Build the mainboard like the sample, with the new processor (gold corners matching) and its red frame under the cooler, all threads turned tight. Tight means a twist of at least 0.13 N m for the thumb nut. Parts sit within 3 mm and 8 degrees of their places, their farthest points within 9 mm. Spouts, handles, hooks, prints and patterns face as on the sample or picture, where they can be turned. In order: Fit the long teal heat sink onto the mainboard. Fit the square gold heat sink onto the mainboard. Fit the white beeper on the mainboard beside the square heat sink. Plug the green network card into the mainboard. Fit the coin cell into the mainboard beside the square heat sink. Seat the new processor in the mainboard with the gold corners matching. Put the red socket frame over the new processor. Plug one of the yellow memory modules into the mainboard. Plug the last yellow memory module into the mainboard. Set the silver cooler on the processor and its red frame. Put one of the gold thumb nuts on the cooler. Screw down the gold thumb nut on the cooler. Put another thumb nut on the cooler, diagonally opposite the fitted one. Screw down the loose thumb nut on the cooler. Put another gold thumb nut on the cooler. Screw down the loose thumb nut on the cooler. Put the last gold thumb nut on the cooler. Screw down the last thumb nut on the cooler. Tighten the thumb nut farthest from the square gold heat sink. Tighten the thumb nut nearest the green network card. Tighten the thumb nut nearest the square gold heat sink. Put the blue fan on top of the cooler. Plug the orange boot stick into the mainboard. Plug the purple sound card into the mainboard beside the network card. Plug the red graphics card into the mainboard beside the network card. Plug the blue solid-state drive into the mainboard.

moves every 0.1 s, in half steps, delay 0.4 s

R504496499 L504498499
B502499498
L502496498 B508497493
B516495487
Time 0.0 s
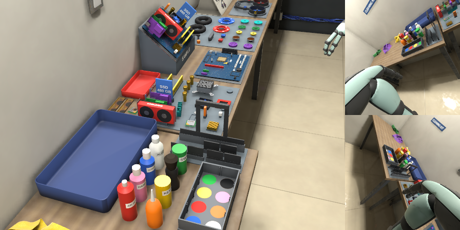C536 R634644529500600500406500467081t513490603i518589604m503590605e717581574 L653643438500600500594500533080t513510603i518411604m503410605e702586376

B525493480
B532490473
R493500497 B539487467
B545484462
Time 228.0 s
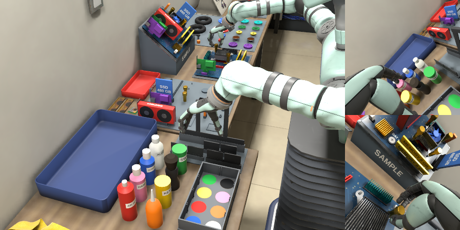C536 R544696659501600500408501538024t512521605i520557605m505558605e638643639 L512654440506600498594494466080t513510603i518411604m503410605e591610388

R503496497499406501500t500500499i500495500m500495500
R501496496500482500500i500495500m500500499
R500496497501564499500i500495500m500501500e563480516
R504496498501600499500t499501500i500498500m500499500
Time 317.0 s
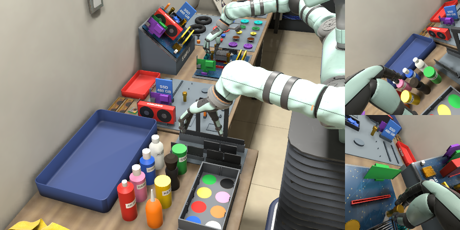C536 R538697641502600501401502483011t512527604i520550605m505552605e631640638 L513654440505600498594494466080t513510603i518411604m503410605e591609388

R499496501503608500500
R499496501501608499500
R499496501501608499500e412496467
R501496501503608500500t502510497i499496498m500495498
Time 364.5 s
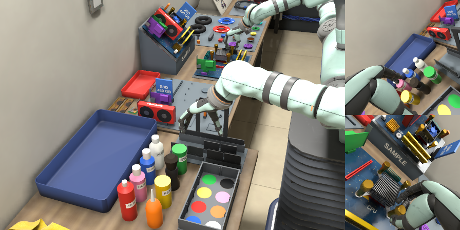C536 R563698653502600501409501542023t513521604i520557605m505557605e652629637 L512654440506600498594494466080t513510603i518411604m503410605e591609388

R501496499497396503500t500504500i500494500m500496500e444538509
R501496499497408503500i500494500m500496500
R500496497500484503500t500503500i500499499m500501500
R500496497501564499500t500504499i499497499m500499499
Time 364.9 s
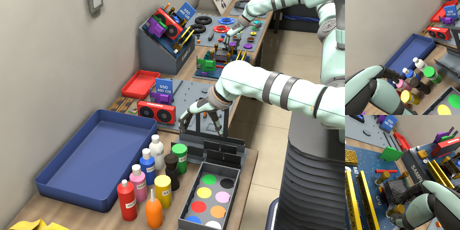C536 R563697653501600501403501477018t513524604i520553605m505555605e651630637 L512654440506600498594494466080t513510603i518411604m503410605e591609388

R504496498501596499500t500511497i498495498m500496498
R503496497500598500500t502516494i498492497m499493497
R500496497500592500500t502514495
R499496499501586501500t502514495i498490497m499492497
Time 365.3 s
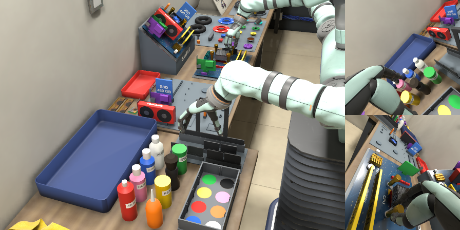C536 R563697653500600500415500447014t513525605i521550606m505552605e644636639 L512655441506600498594494466080t513510603i518411604m503410605e591609388

R499496499501586501500
R499496499500590500500
R499496501501598501500t503514495i499492497
R499496501501604501500e448514507
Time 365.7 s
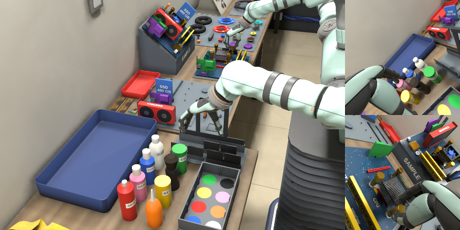C536 R563698653501600500401501515010t512528604i520549605m505552604e653629637 L512654440506600498594494466080t513510603i518411604m503410605e591609388

R500496503501606501500
R501496501501608499500
R501496501501610499500t503511496i498495498m500495498
R501496501501608499500t501504499i499498499m500498499
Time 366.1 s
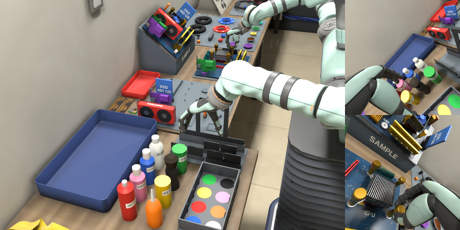C536 R562698653500600499435501576010t512527604i520548605m504551604e650629637 L512654440506600498594494466080t513510603i518411604m503410605e591609388

R501494501501592496500t500499500i500501500m500501500
R503494500501518496500i500501500m500502500
R503496497501438499500t500499500i500502500m500502500e540494506
R505498497500400500500t500498500i500503500m500502500
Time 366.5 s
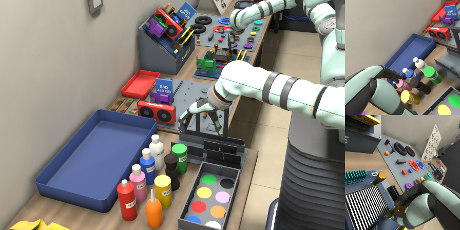C536 R562698654499600499510501599010t512527604i520548605m504551604e635633638 L512654440506600498594494466080t513510603i518411604m503410605e591609388

R504496498500392500500t500496500i500504500m500504500
R501498499500390500500t500497500m500502500
R501498499499390499500t500499500i500504500
R503498497499396499500i500504500m500501500
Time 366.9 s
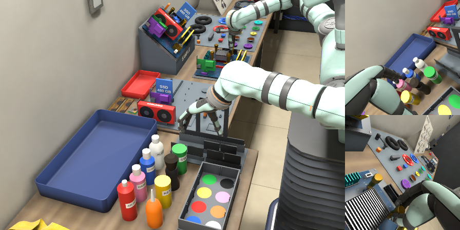C536 R562697653500600500506500600014t512525604i520550605m504553605e631633638 L512654440506600498594494466080t513510603i518411604m503410605e591609388

R504498498499400501500t501500500m501501500
R506496500499406501500i500502500
R504496501499414501500
R501496501499414501500t500503500i500496500m500497500
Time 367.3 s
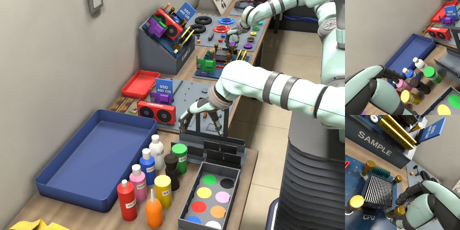C536 R562697653501600500431501572021t512522604i520554605m504556605e648630638 L512654440506600498594494466080t513510603i518411604m503410605e591609388

R500496503499410501500t500504500m500496500
R501496501499404501500i500495500
R501496499499398501500t500503500i500495500m500496500e444538509
R501496499500408503500t500503500i500495500m500496500
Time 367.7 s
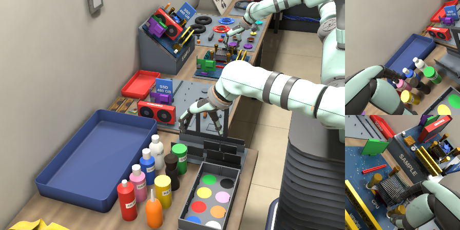C536 R563697653501600500401501512022t513522604i520557605m505557605e653628637 L513654440506600498594494466080t513510603i518411604m503410605e591609388

R500496497500482503500t500498500i500495500m500501500
R501496496500562500500t500503499i499499499m500500499
R504496498501596499500t500510497i499497498m500497498
R503496500501600499500t501516495i498495498m500493498
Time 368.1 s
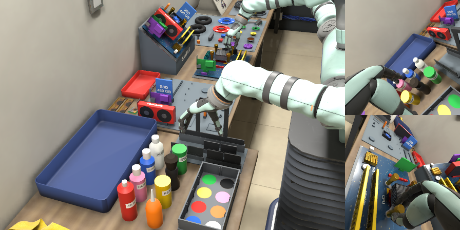C536 R563697653500600500418500443014t513525604i520551605m505552605e646634639 L512654441506600498594494466080t513510603i518411604m503410605e591609388

R499496499500594500500i498493498m500493498
R499496499500586503500m499492497
R499496499500584503500t502513496
R500496500500590500500
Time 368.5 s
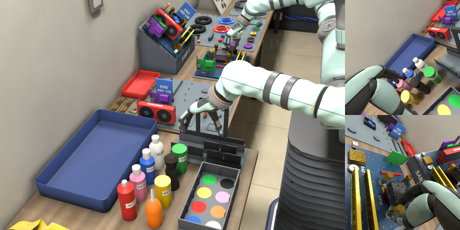C536 R563697653501600501402501482012t513527604i520550605m505553605e650631638 L513654440505600498594494466080t513510603i518411604m503410605e591609388

R499496501501598501500
R499496501501604501500e448512507
R500496503501606501500
R500496503501608499500
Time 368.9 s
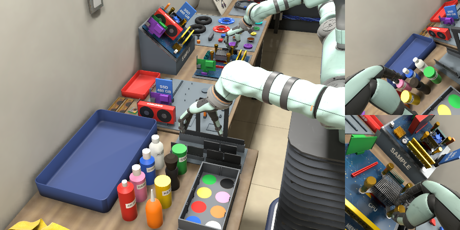C536 R563698653501600500411501546010t512528604i520549605m505552605e653628637 L512654440506600498594494466080t513510603i518411604m503410605e591609388

R501496501501610499500t501511497i499495498m500495498
R503496503501610499500t500504499i500498499m500498499
R503496503500592497500t500499500i500501500m500501500
R503496500501516496500t500499500i500502500m500502500
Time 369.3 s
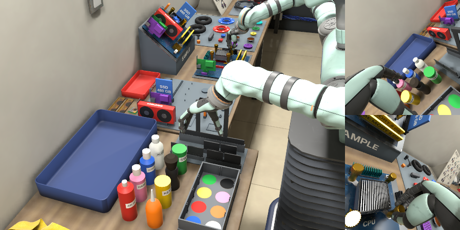C536 R562697653499600499469500595010t513527604i519549605m505551605e644630638 L512654440506600498594494466080t513510603i518411604m503410605e591609388

R503496497501438499500t501499500i500503500m500502500
R504496498500400500500t501498500i500503500m500502500
R504498498500392500500t500497500i500504500m500503500
R503498497500390500500m500502500
